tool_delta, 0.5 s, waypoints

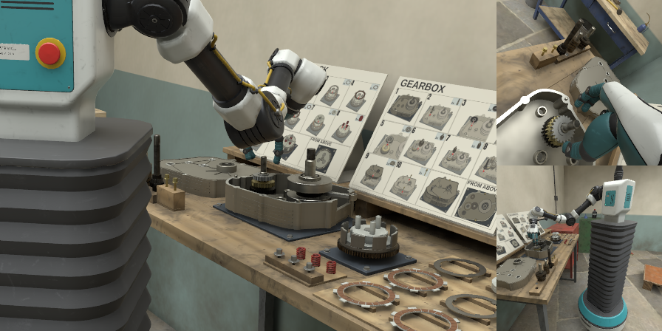R 49 402 1788, 0 100 1, -82 0 57, 59, tips 15 9 124, 24 83 126, 6 84 126, -10 40 61, -21 39 55. Base. Camera 534, 1 23 97, 100 -3 0

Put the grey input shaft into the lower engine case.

R506571457500502501499t500501500i500501500m500500500r500500503l500500503 B500500500
